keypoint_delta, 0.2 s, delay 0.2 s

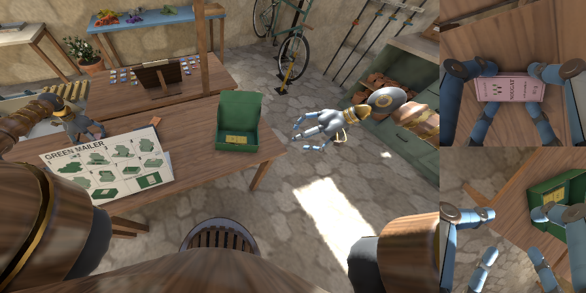R 385 542 423, -47 87 17, -33 -35 88, 80, tips 0 -50 179, 50 0 179, 0 50 179, -49 0 179. L -774 722 548, 0 100 0, -77 0 64, 71, tips 0 45 181, 45 1 180, -1 -46 180, -46 -1 180. Base. Camera 1542, 0 83 56, 100 0 0

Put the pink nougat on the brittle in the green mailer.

R500500500499500501499500501t500500500i500500500m500500500r500500500 L500503500514500488485500512t500489494i485498493m501517492r517503492 B500500500
